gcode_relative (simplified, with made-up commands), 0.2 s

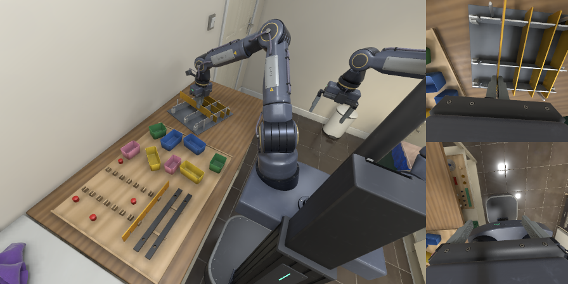R 305 52 283, 0 0 -100, 0 -100 0, 110. L 282 604 101, 0 -1 -100, 95 -31 0, 2. Base. Camera -503 248 695, 68 21 -70, 43 -89 15

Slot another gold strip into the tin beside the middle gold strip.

T2 G91 G1 X0.5 Y-0.3 Z-20.1 A0.0 B0.0 C0.0 S0.1
